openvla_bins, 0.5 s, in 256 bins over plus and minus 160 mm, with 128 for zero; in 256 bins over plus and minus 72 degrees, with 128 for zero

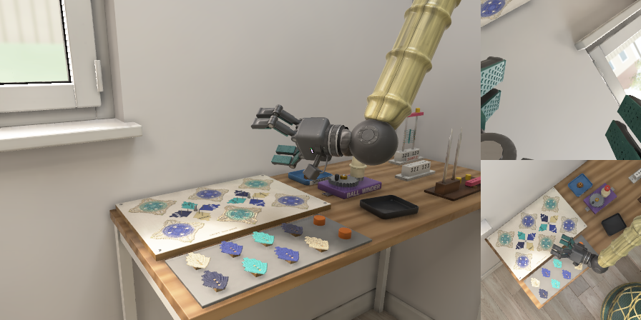R 57 -50 807, -83 -8 55, -40 -60 -69, 112. Base. Camera 390, 0 -96 -27

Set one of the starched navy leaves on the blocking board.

135 151 137 62 147 163 255 128 128 128
